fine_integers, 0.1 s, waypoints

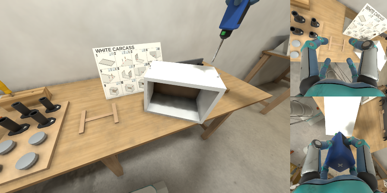R 438 -362 446, 1 1 -100, 34 -94 0, 34, tips 0 -23 122, 27 0 122, 0 25 122, -21 0 122. L 469 278 386, 52 -24 -82, 75 -33 57, 70, tips 0 41 123, 42 0 123, 0 -42 123, -41 0 123. Base. Head -15 42. Camera 157 -22 427, 72 -19 -67, -26 -97 0
43759,-36188,44637,-30917,-5353,-197,3443,0,-2256,12209,2680,0,12214,0,2526,12207,-2113,0,12161,46878,27824,38567,21716,14148,4361,6980,0,4138,12310,4167,0,12285,0,-4182,12309,-4133,0,12311,0,0,0,-2615,7331

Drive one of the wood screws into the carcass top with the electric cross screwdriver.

42941,-37715,44260,-30964,-5354,-461,2057,0,1447,9305,-2224,200,7414,-200,-2371,7112,2482,200,7562,46744,27893,38525,21716,14041,4386,7014,0,4139,12329,4197,0,12289,0,-4211,12312,-4164,0,12314,-66,1,-1,-2587,7331
